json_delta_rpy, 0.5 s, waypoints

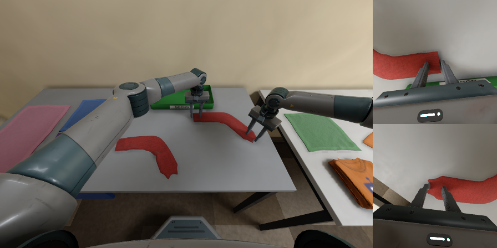R 573 -364 821, 1 1 -100, 81 58 2, 47. L 730 -61 820, 0 -2 -100, -2 100 -2, 41. Base. Head 0 49. Camera 135 -3 1422, 66 0 -75, 0 -100 0

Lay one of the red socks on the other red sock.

{"right": {"position": {"x": 0.5, "y": 1.0, "z": -7.8}}, "left": {"position": {"x": -0.3, "y": -0.3, "z": -7.5}, "rotation": {"roll": 0.0, "pitch": -0.1, "yaw": 0.0}}, "base": {"forward": 0.0, "left": 0.1, "turn_left": 0.0}}
